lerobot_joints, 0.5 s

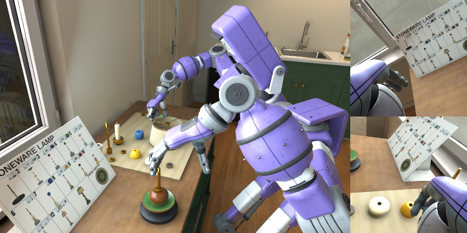R joints 76 114 -62 117 131 -42 -25, 362 -390 160, -11 27 -96, 95 31 -2, 19, tips 17 23 106, 17 71 108, 6 44 74, -10 40 66. L joints 112 55 -36 109 83 -102 22, 493 230 362, 0 0 -100, -91 42 0, 96, tips 15 12 123, 21 -106 124, 4 -106 125, -13 -107 122. Torso joints 371. Base. Camera 675 669 722, -31 -84 -44, -94 34 3
{"right_j1.pos": 76.2, "right_j2.pos": 113.6, "right_j3.pos": -61.7, "right_j4.pos": 116.8, "right_j5.pos": 131.2, "right_j6.pos": -41.5, "right_j7.pos": -25.3, "right_grip.pos": 20, "right_thumb_x.pos": 17.0, "right_thumb_y.pos": 22.9, "right_thumb_z.pos": 106.1, "right_index_x.pos": 16.7, "right_index_y.pos": 70.8, "right_index_z.pos": 108.0, "right_middle_x.pos": 6.3, "right_middle_y.pos": 43.5, "right_middle_z.pos": 74.0, "right_ring_x.pos": -10.0, "right_ring_y.pos": 40.2, "right_ring_z.pos": 66.0, "left_j1.pos": 111.8, "left_j2.pos": 54.7, "left_j3.pos": -36.3, "left_j4.pos": 108.8, "left_j5.pos": 83.3, "left_j6.pos": -102.1, "left_j7.pos": 22.4, "left_grip.pos": 100, "left_thumb_x.pos": 15.1, "left_thumb_y.pos": 12.0, "left_thumb_z.pos": 123.1, "left_index_x.pos": 21.1, "left_index_y.pos": -105.7, "left_index_z.pos": 124.2, "left_middle_x.pos": 4.0, "left_middle_y.pos": -106.2, "left_middle_z.pos": 125.3, "left_ring_x.pos": -12.5, "left_ring_y.pos": -106.9, "left_ring_z.pos": 121.5, "t1.pos": 371.5, "forward.pos": 0.0, "left.pos": 0.0, "turn_left.pos": 0.0}

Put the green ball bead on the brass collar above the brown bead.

{"right_j1.pos": 84.0, "right_j2.pos": 121.3, "right_j3.pos": -73.9, "right_j4.pos": 104.0, "right_j5.pos": 140.0, "right_j6.pos": -46.5, "right_j7.pos": -37.9, "right_grip.pos": 20, "right_thumb_x.pos": 16.9, "right_thumb_y.pos": 22.9, "right_thumb_z.pos": 106.0, "right_index_x.pos": 16.6, "right_index_y.pos": 71.3, "right_index_z.pos": 108.4, "right_middle_x.pos": 6.3, "right_middle_y.pos": 43.2, "right_middle_z.pos": 74.2, "right_ring_x.pos": -10.1, "right_ring_y.pos": 40.2, "right_ring_z.pos": 65.6, "left_j1.pos": 111.9, "left_j2.pos": 54.6, "left_j3.pos": -36.3, "left_j4.pos": 108.8, "left_j5.pos": 83.3, "left_j6.pos": -102.1, "left_j7.pos": 22.4, "left_grip.pos": 100, "left_thumb_x.pos": 15.1, "left_thumb_y.pos": 12.0, "left_thumb_z.pos": 123.1, "left_index_x.pos": 21.1, "left_index_y.pos": -105.7, "left_index_z.pos": 124.2, "left_middle_x.pos": 4.0, "left_middle_y.pos": -106.2, "left_middle_z.pos": 125.3, "left_ring_x.pos": -12.5, "left_ring_y.pos": -106.9, "left_ring_z.pos": 121.5, "t1.pos": 371.5, "forward.pos": 0.0, "left.pos": 0.0, "turn_left.pos": 0.0}
